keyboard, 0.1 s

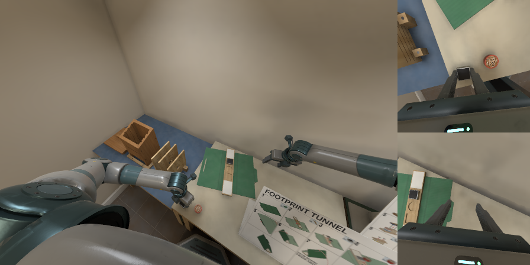R 434 694 421, 2 94 34, 97 7 -24, 76. L -84 794 235, 1 100 1, 79 0 -62, 40. Base. Camera 812, 0 72 70, 100 0 0

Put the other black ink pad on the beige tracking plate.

L> r4 x40
